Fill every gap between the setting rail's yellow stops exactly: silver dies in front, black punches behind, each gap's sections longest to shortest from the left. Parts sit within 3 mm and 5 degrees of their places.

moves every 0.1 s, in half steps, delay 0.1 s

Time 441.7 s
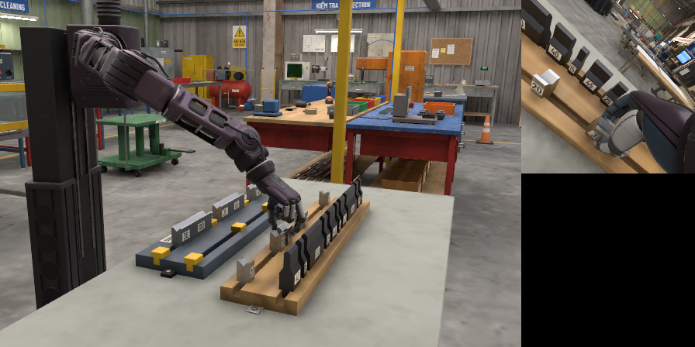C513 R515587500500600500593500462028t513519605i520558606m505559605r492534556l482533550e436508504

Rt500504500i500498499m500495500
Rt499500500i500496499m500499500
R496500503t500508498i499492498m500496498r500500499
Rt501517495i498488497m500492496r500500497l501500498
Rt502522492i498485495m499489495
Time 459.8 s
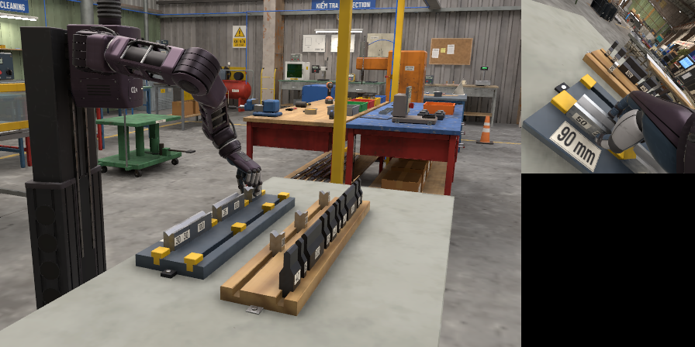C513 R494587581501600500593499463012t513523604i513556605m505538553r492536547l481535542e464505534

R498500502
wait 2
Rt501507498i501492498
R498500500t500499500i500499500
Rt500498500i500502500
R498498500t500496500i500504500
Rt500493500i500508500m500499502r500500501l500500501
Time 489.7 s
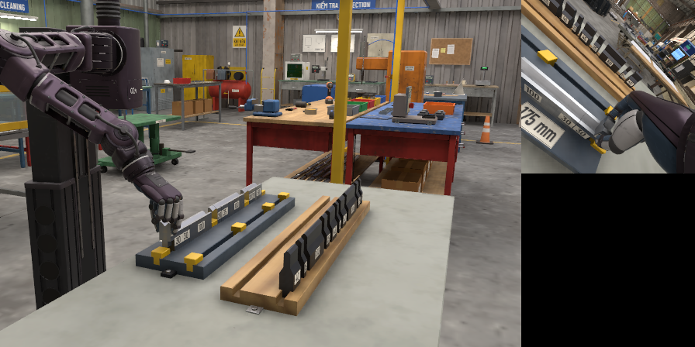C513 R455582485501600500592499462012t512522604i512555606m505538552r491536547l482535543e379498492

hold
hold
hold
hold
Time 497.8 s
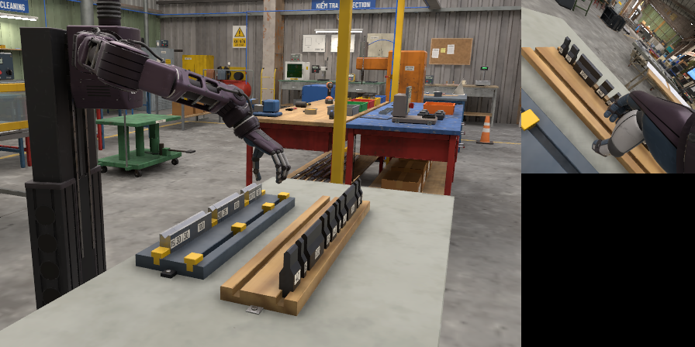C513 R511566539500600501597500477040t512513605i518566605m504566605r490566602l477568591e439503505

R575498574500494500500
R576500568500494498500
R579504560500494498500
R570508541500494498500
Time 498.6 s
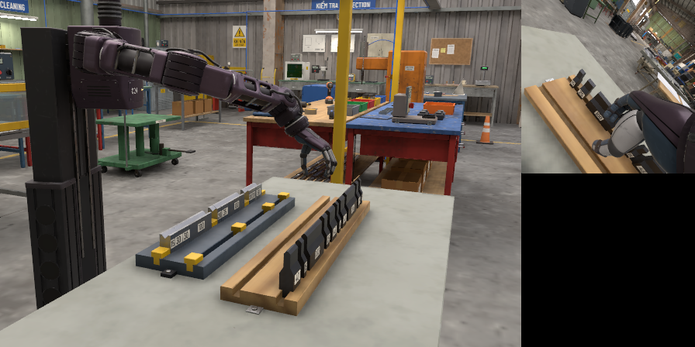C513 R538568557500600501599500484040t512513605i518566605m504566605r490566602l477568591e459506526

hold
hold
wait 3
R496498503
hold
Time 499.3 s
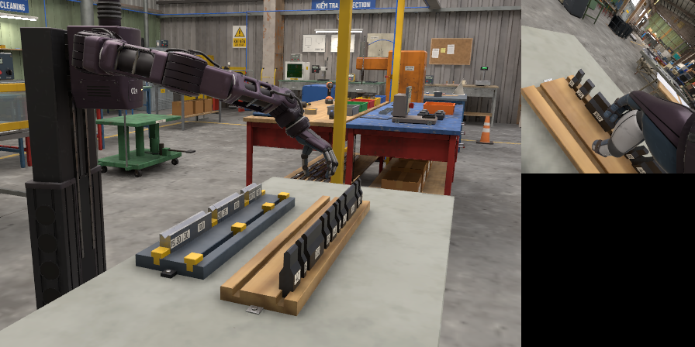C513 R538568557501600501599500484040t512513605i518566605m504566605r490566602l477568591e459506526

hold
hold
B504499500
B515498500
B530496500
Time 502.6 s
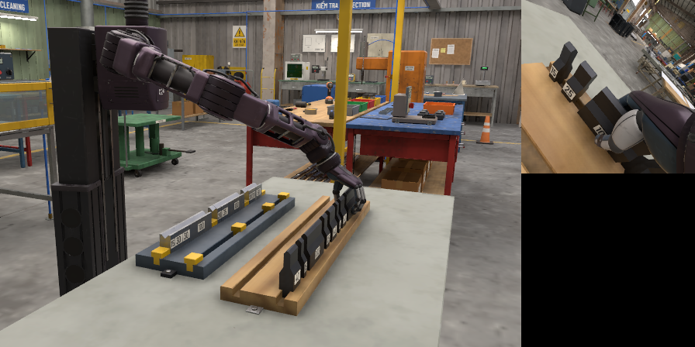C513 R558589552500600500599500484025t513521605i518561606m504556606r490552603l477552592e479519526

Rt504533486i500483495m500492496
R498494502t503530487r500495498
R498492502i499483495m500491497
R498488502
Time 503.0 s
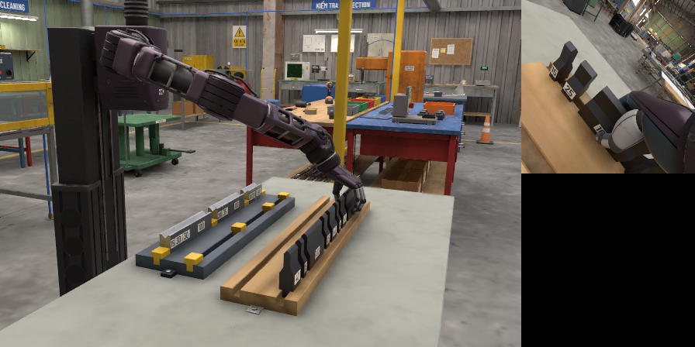C513 R558589552500600500599500484021t514525604i518559605m503556605r489553602l477554592e479519526

R498484502
R498480502500500500500e501486496
R498474502e503480495
R498468502
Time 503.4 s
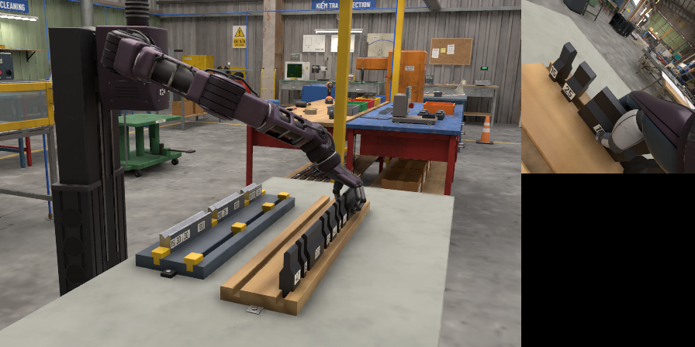C513 R558588552500600500599500484021t514525604i517559605m503556606r489553602l477554592e479517525

R498466502
R499468504
Rt501528487i500482494
hold
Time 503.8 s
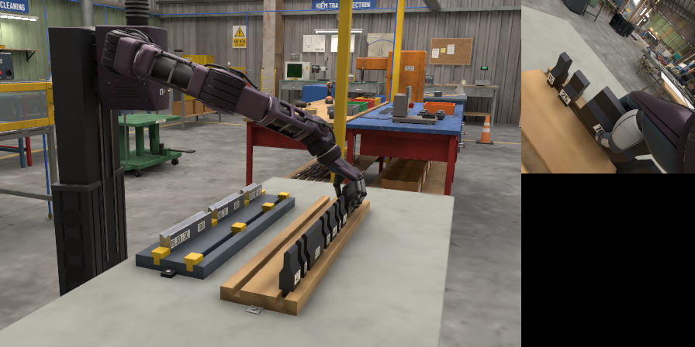C513 R558583552500600500599500484021t514525604i517559605m503556606r489553602l477554592e479515524

hold
R496490503
R494488503
R487484506
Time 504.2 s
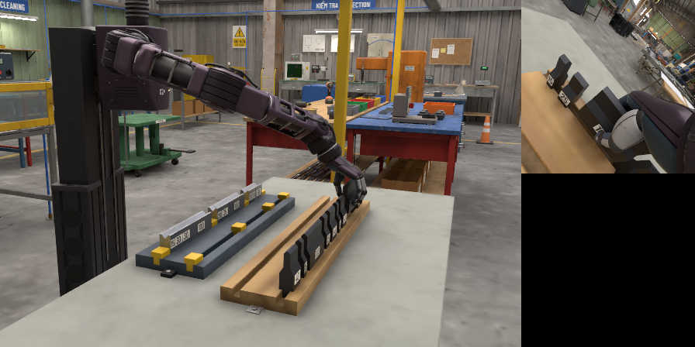C513 R558583552500600500599500484021t514525604i518559605m503556606r489553602l477554592e479515524

R475480510t500528487m501491496
R457474510
R440472506
R425474496
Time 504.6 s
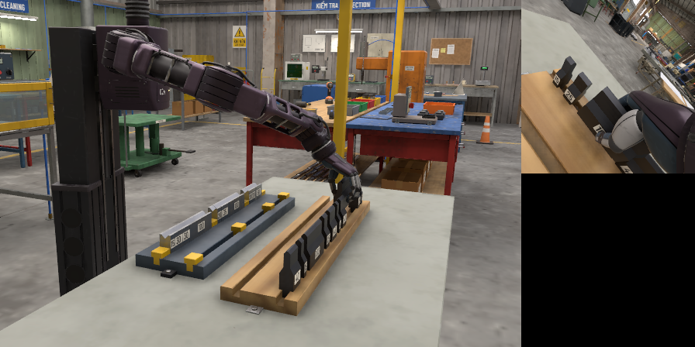C513 R552581553500600500599500484021t513524604i518559605m503556605r489553602l477554592e475513517

R415476487e456488444
R412482480e450486442
R411486472500498500500e446488445
R413490468e440492448
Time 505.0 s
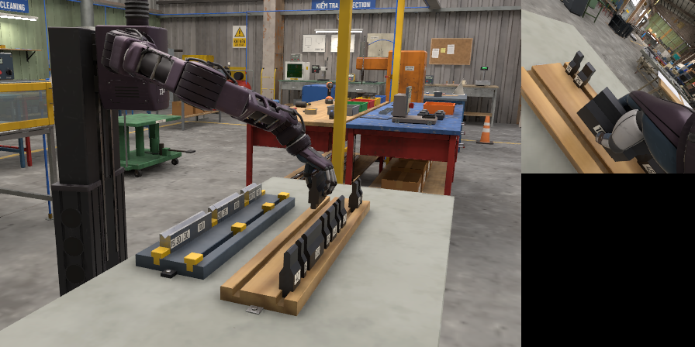C513 R532578549501600500599499484021t513524604i518559605m504556605r489553602l477554592e464511505

R411492468e437494452
R411494472498500502500e437490456
R412496476e438490462
R420498491e446500471
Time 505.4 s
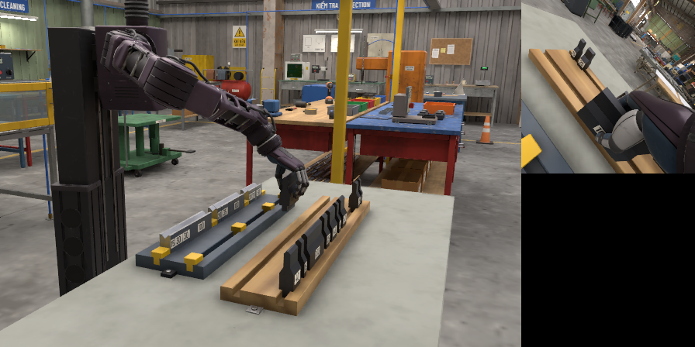C513 R514578542501600500599499485021t513524604i518559605m504556605r489553602l477554592e451510495

R430500506e464504485
R444506522e485506496
R458512532500498500500e496514503
R474518528e503516506
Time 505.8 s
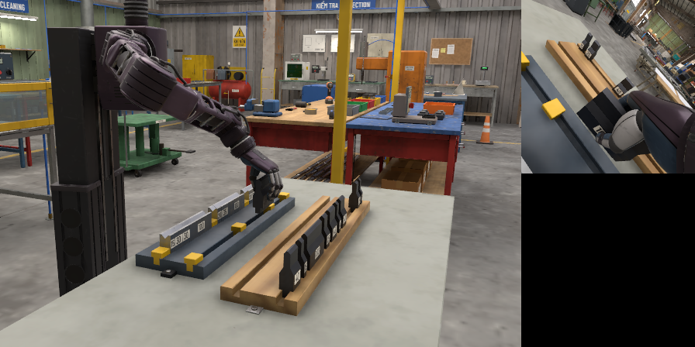C513 R503580544501600500599499485021t512524604i518558605m504556605r489553602l477554592e446512494

R486516514e503512506
R495508505e500506502
R496498503e500498500
hold
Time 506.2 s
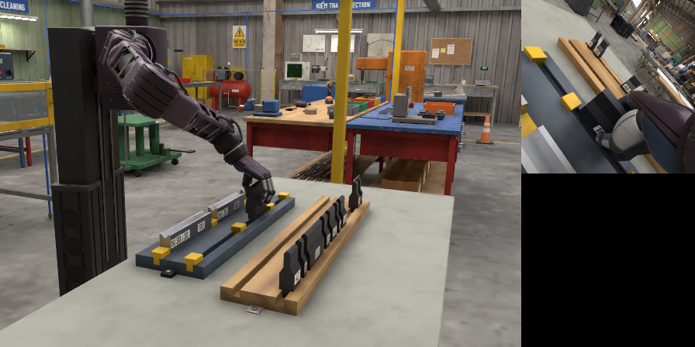C513 R500584547501600500599499485021t512524604i518558605m504556605r489553602l477554592e447514495

hold
hold
hold
R499492504500504500500
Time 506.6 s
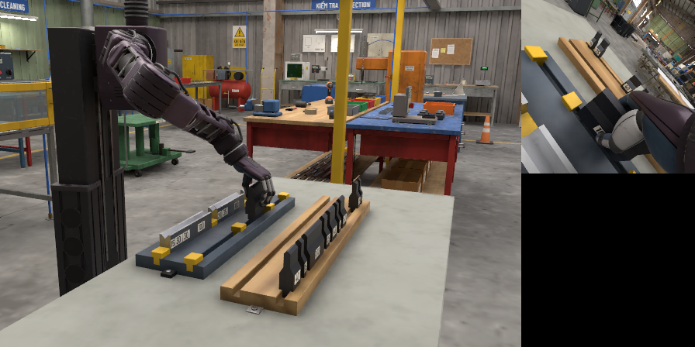C513 R500584547501600500599499485021t512524604i518558605m504556605r489553602l477554592e447514495

R499494508498508498500
R499498510498508498500t501529488r501494498
R499500510
R499502506
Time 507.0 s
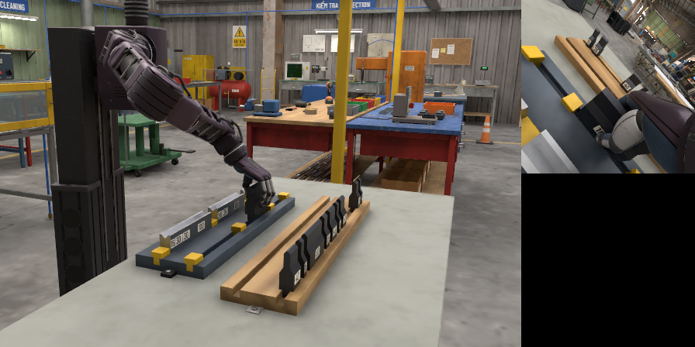C513 R501585548501600500598499481021t512524604i518558605m504556605r489553602l477554592e449516496

R499504504
R499504504
R497502505
R499500504
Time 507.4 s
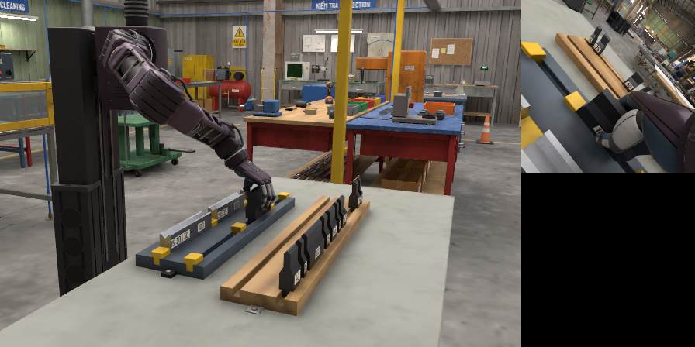C513 R501588548501600500598499481021t512524604i518558605m504556605r489553602l477554592e449517497

R499498506
R499498508
R499496506
hold
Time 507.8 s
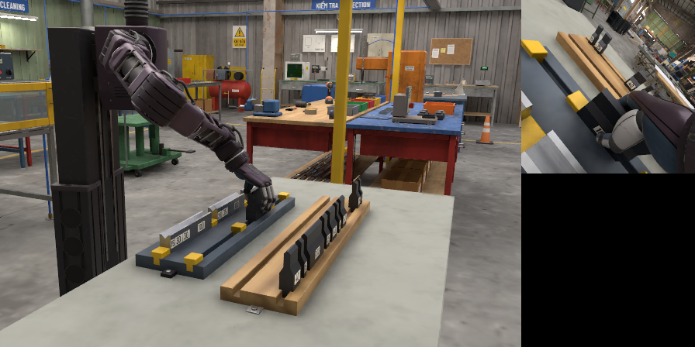C513 R501589549501600499598499481021t512524604i518558605m504556605r489553602l477554592e450518497

R497494505
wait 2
R496498503t500518494i499490497m500495498r501496499
Rt500503500i500498500m500499500r500499500
Rt500498500i500502500m500502500r500502500l500502500
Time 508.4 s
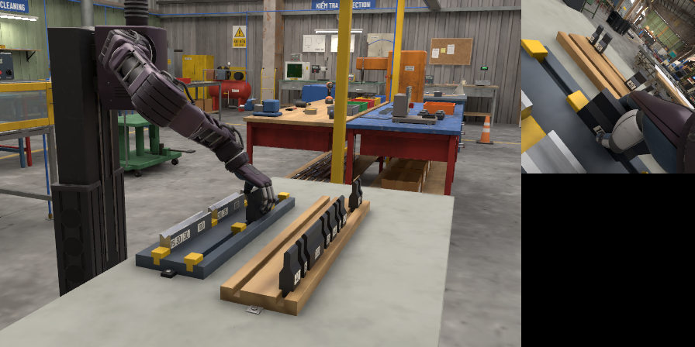C513 R501589549501600499598499481021t512523604i518559605m503556605r490553602l477554592e450519497

Rt500496500i500504500m500504500r500504500l500504500
R496496501t500491499i500507499m500508499r500506499l500511500
R498494500t500490500i500510500m500509500r500512499l500512500
R498480500t500493500i500506500m500505500r500509500
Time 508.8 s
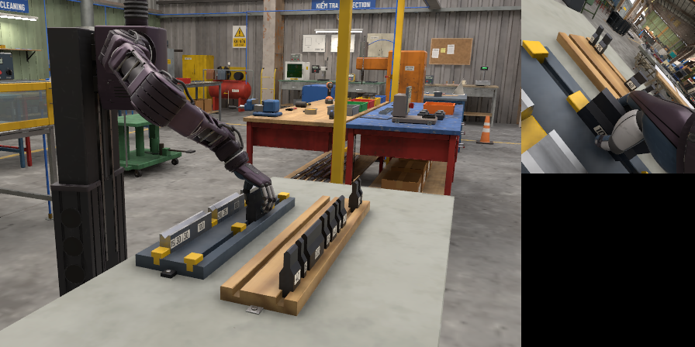C513 R501588549501600500598499481034t512517604i518565605m503562605r489558602l477561592e450518497

R498460502t500497500i500499500
R500432502
R500416500e494456485
R503424492e490454483
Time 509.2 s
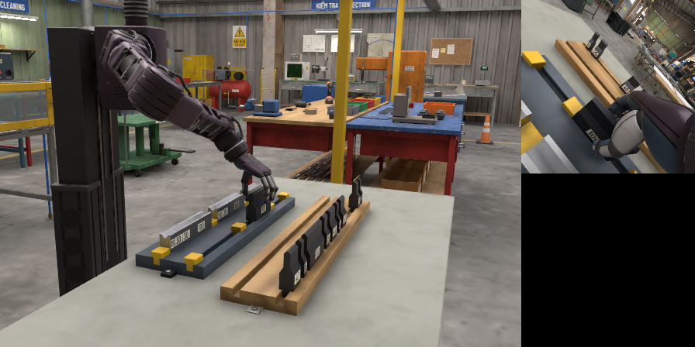C513 R501575549502600500598498481041t512512604i518566605m503566605r489566602l477567592e449512495

R507444475500498502500
R515464445t500501500
R523480418
R527492401
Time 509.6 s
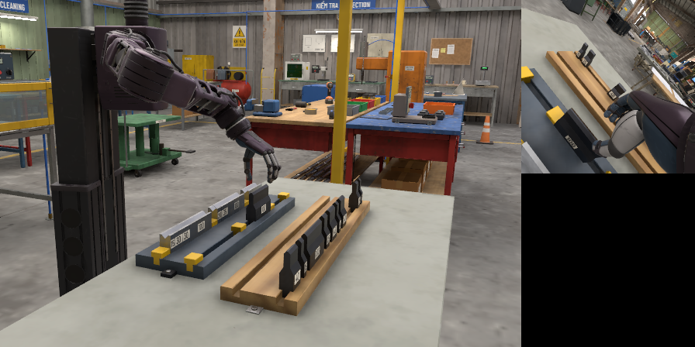C513 R503567540501600500598499482040t512513604i518566605m503566605r489566602l477567592e440505490

R528498397
R530500397500498498500
R530502399
R528502397
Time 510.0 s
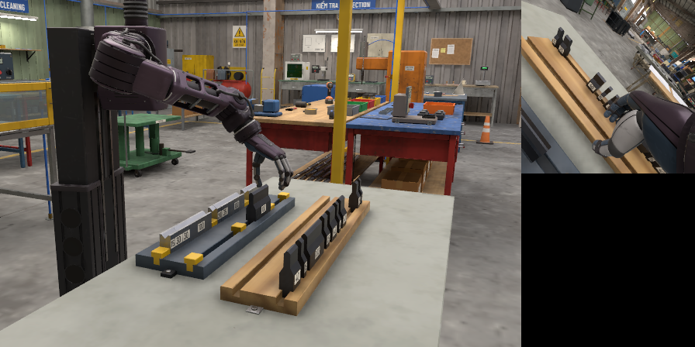C513 R509567518501600500599499483040t512513604i518566605m503566605r489566602l477567592e431502487

R528502395500500500500
R530504399e504490499
R534504398
R541506405498498498500
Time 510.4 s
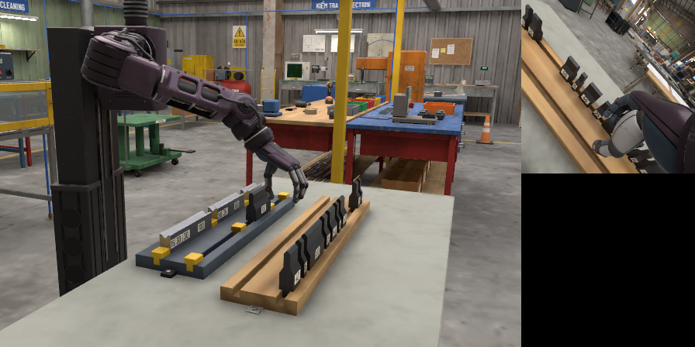C513 R516568495500600500599500483040t512513604i518566605m503566605r489566602l477567592e431500487

R545510415
R544510439
R535510465
R518506487
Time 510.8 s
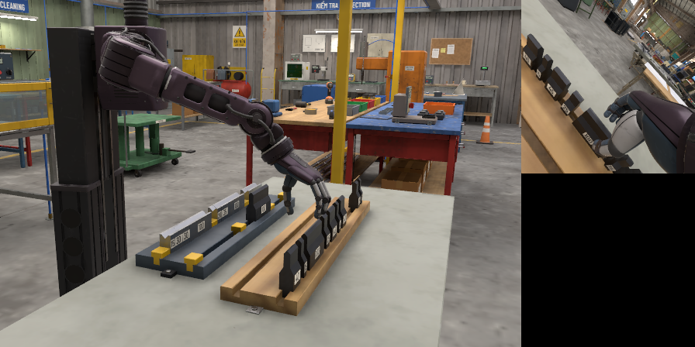C513 R525570478500600500599500484040t512513604i518566605m503566605r489566602l477567592e441503490

hold
R499498504500500500500
hold
hold
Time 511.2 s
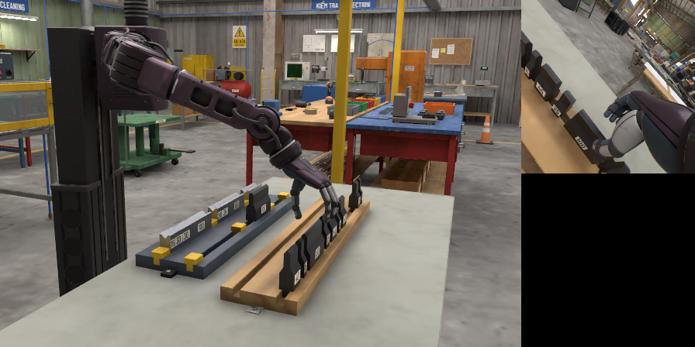C513 R527571477500600500599500484040t512513604i518566605m503566605r489566602l477567592e442503490

hold
hold
R498522502
R498546502
R500554500
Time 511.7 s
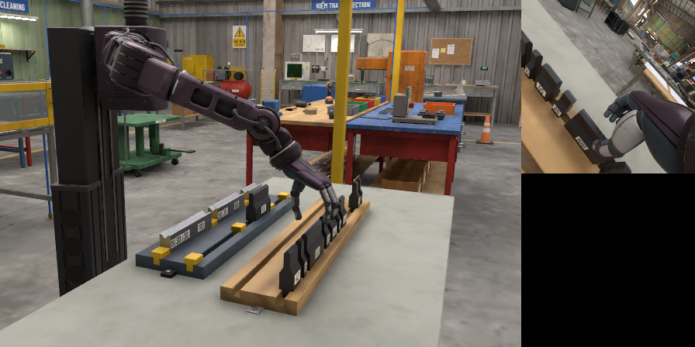C513 R527574477500600500599500484040t512513604i518566605m503566605r489566602l477567592e443505491

R500552502
R498542502
R496530503t500505500i500495500m500495500r500495500l500494500
R498524502
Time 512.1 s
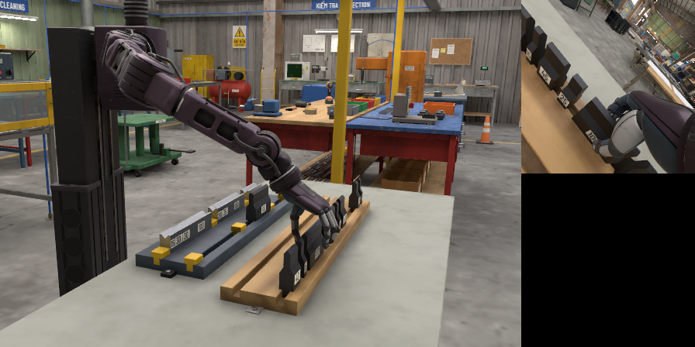C513 R527585477500600500599500484040t512513604i518565605m503566605r489566602l477567592e446510493

R498522502t500505500m500495500r500495500l500495500
R499518504t500504500i500496500m500495500r500495500l500495500
R498512502t500504500i500496500m500495500r500495500l500495500
Rt500504500i500499500m500495500r500495500l500495500
